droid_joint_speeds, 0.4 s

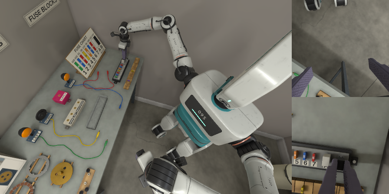R joints 30 116 -67 74 -57 67 1, 189 -732 64, 0 0 -100, -70 -71 0, 15. L joints 124 17 -105 75 -58 95 -124, 486 77 264, 0 0 -100, 0 100 0, 128. Torso joints 349. Base. Camera 557 29 881, -35 -37 -86, -85 51 13

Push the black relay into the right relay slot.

[0.00, -0.09, -0.08, -0.04, 0.00, -0.09, -0.02, 1.00, 0.00, -0.03, 0.00, -0.02, 0.00, 0.01, 0.00, 0.00, 0.000, 0.000, 0.000, 0.000]
